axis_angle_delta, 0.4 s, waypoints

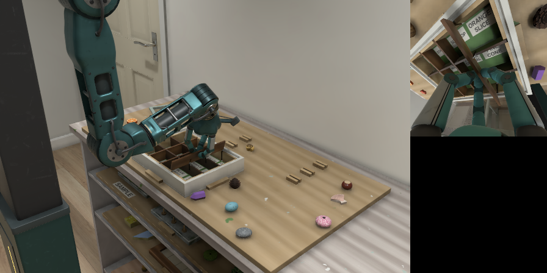R 401 78 97, -2 27 -96, -85 -51 -13, 1, tips 0 -6 151, 11 6 153, -6 3 152. Base. Camera -258 -804 694, 55 71 -45, 79 -62 -1

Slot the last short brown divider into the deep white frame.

position: 0.1 0.0 -0.6; rotation: -0.80 0.44 0.41 2.2; gripper: 0.7; thumb: 0.0 1.3 -0.8; index: -2.1 -1.2 -1.4; middle: 1.9 -1.1 -1.4
